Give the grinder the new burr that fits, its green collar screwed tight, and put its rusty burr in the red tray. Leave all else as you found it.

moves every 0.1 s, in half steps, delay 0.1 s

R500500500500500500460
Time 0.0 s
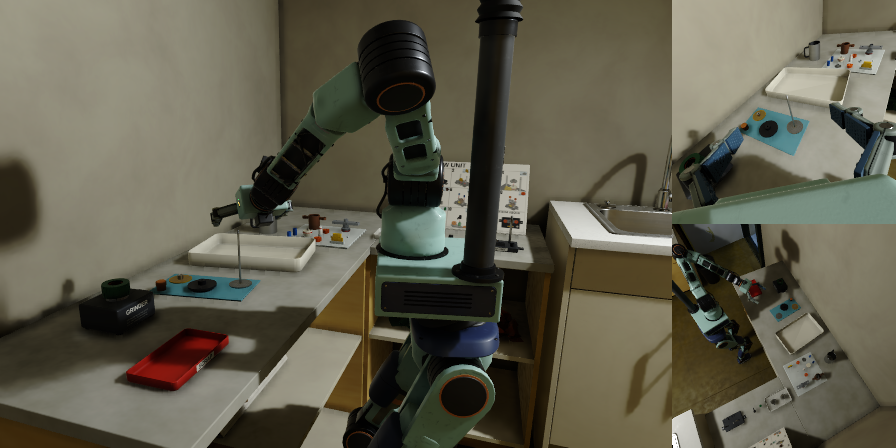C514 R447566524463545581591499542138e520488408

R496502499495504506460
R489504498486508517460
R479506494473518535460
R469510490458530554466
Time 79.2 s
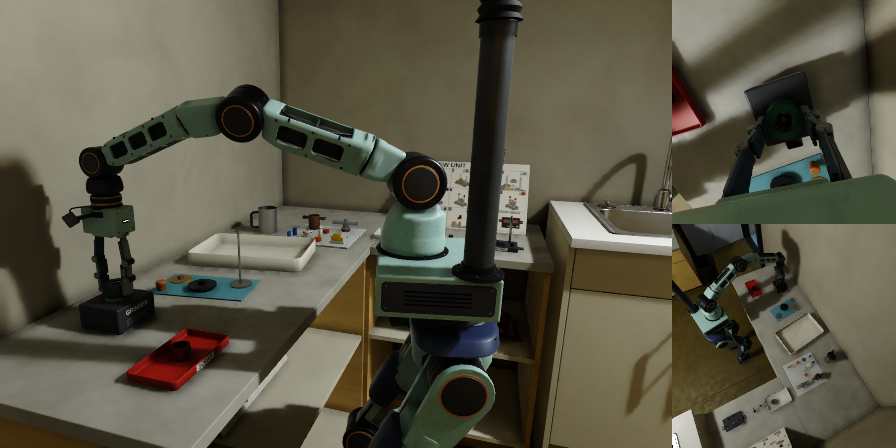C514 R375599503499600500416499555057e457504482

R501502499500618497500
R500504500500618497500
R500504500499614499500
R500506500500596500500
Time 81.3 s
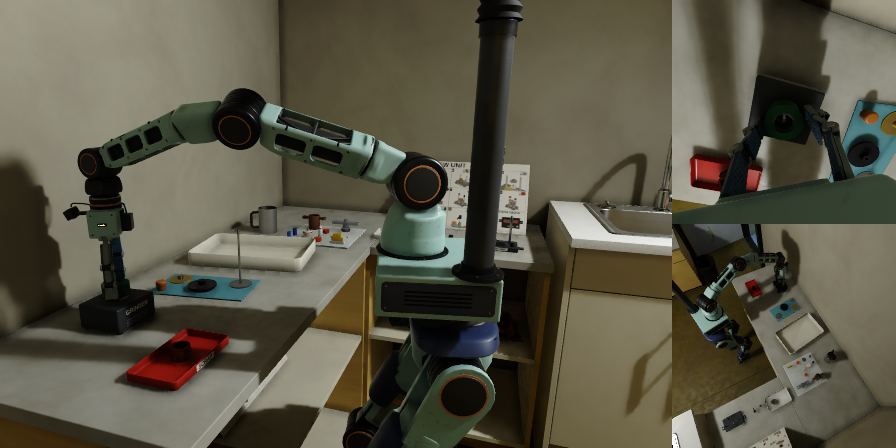C514 R375600503500600500474499597068e456506479

hold
hold
R500500500500500500474
hold
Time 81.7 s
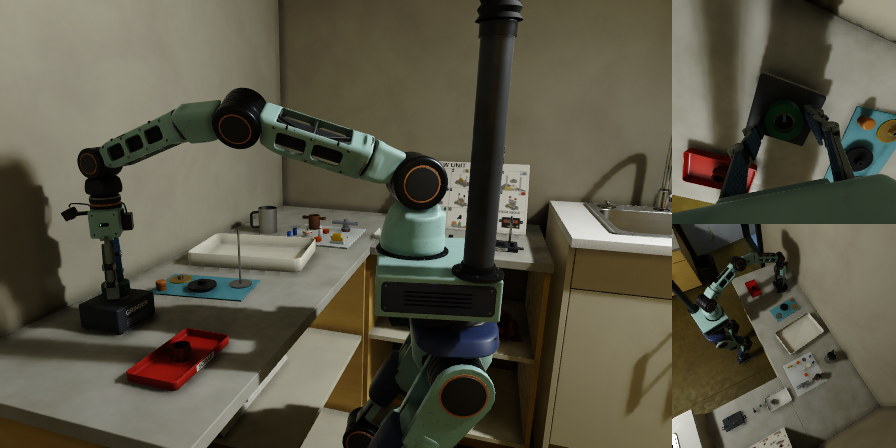C514 R374600503500600500472500596067e456506479

hold
R500500500
hold
hold
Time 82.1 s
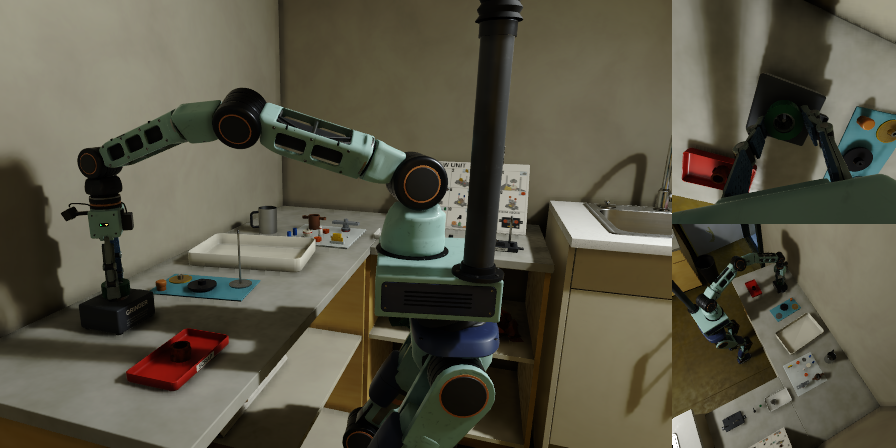C514 R374600503500600500472499596057e456506479

R500502500500508500500
R500502500500520500500
R500504500499532499500
R501504501500536500500
R500504500500528500500
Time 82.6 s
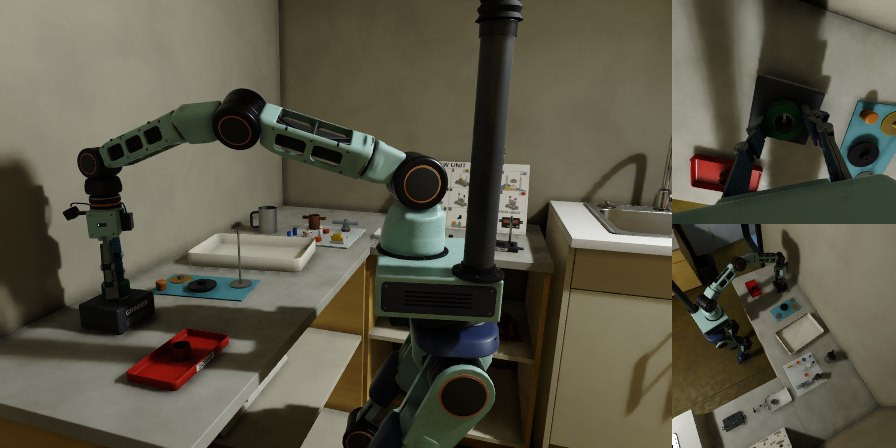C514 R374600503500600500486500599058e456507479

R500504500500514500500
hold
hold
R500504500500504500523
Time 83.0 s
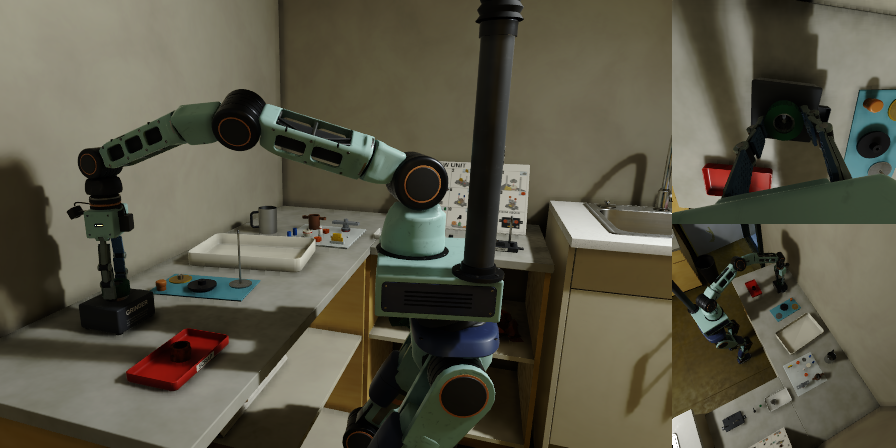C514 R374600503500600500494500600056e456507478

hold
R500502500500504500500
hold
hold
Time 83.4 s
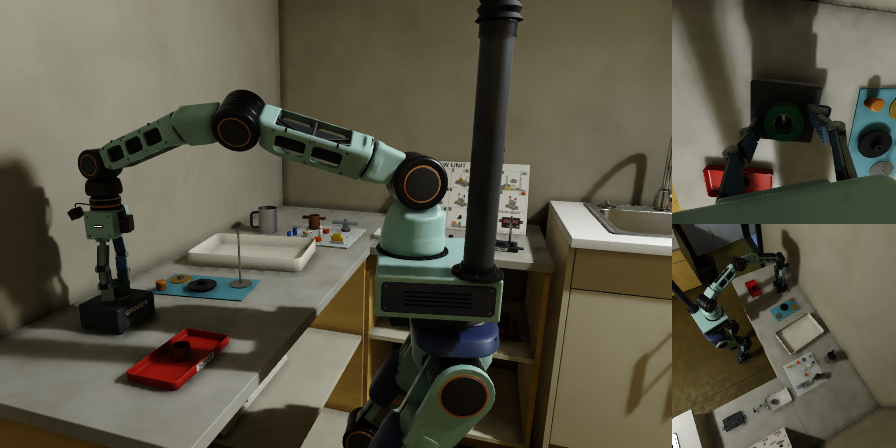C514 R374600503500600500496500600080e456507478

hold
R500494500
R500482500
R503464500501500501530
R507450498503500506500
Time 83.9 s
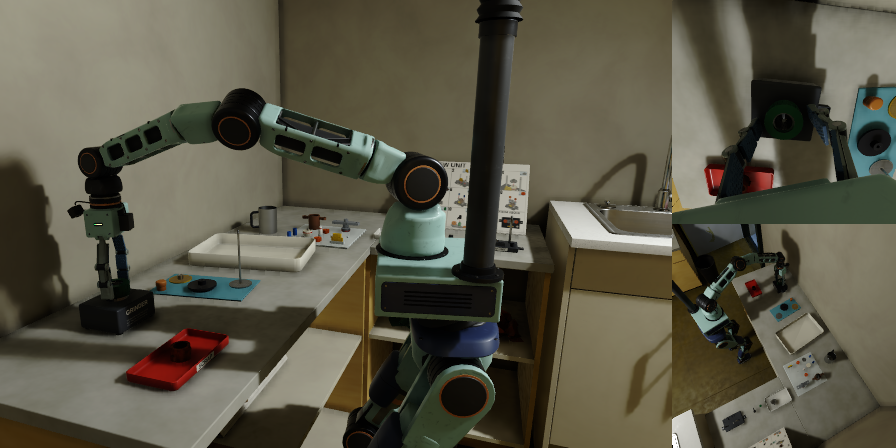C514 R375598503499600500496500600080e457504478

R513446498508500515500
R523446496515500528500
R534448496520500535500
R541444494523500543500
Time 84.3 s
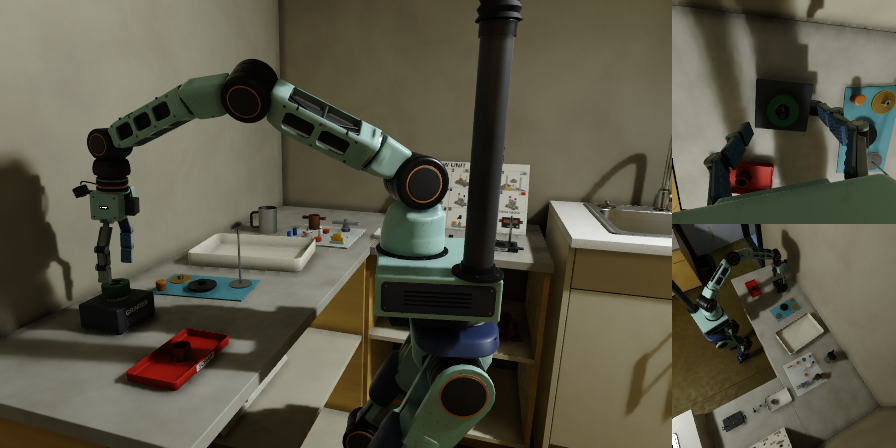C514 R378586502484598508497492600110e469484467

R544442497524500547500
R549438497527500550500
R549438497527500550500e606438443
R539450496523500543500e582462451
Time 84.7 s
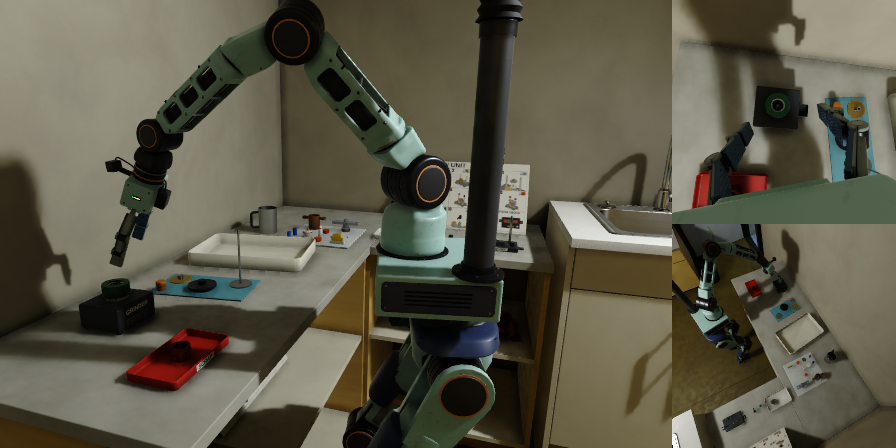C514 R387573501451583524503474596110e493464456

R528464499518502531500
R516482504510502515500
R506494503
hold
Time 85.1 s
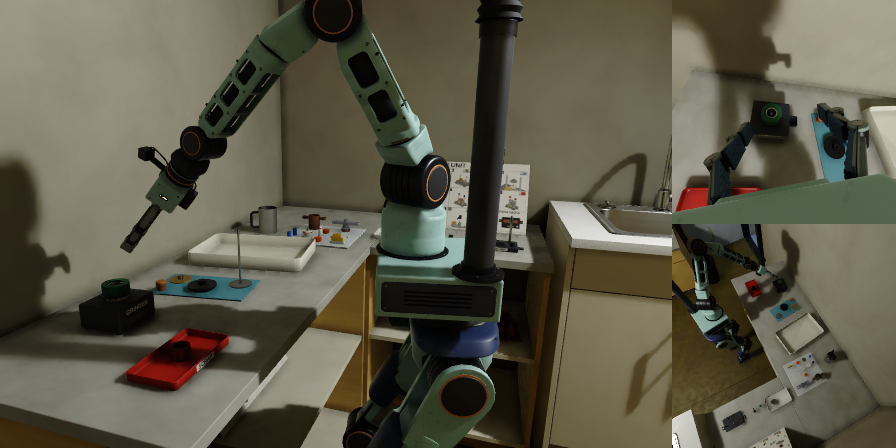C514 R393566501436569533509465593110e501461452

R497502500500500500500
hold
hold
hold
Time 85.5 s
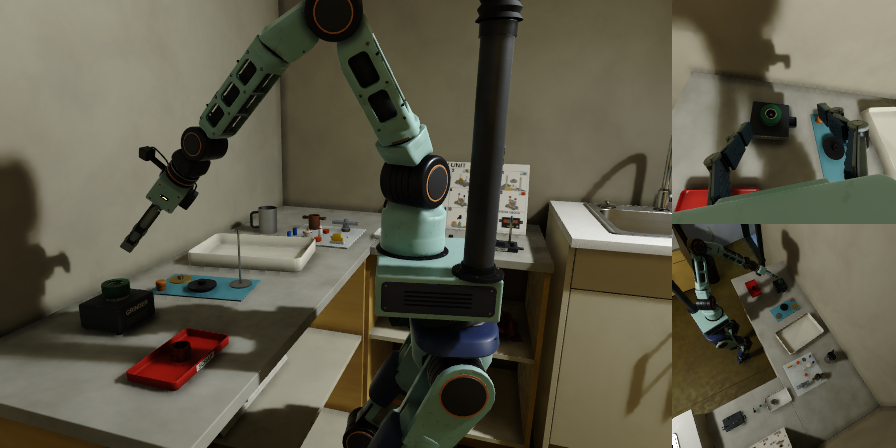C514 R393566501435569533509465593110e500461452

hold
hold
hold
hold
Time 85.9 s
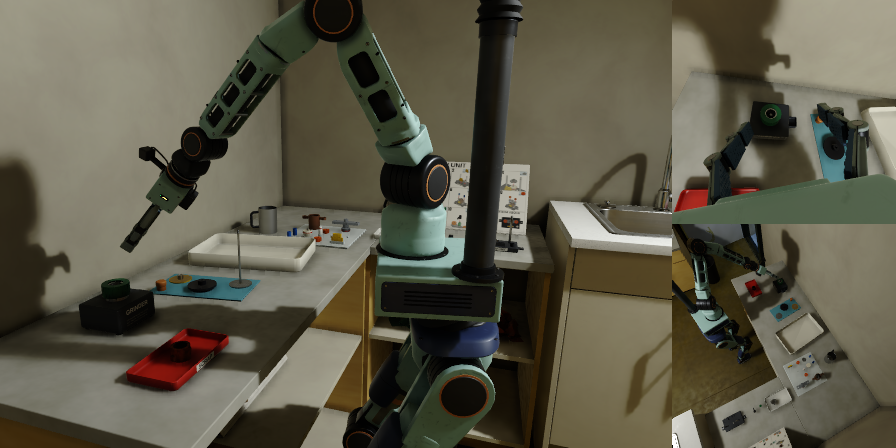C514 R393566501436569533509465593110e500461452

hold
hold
hold
hold
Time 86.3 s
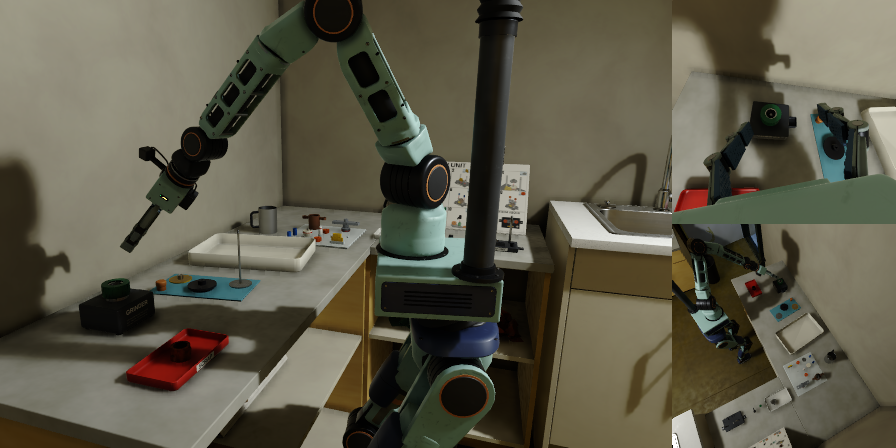C514 R393566501436569533509465593110e500461452

done
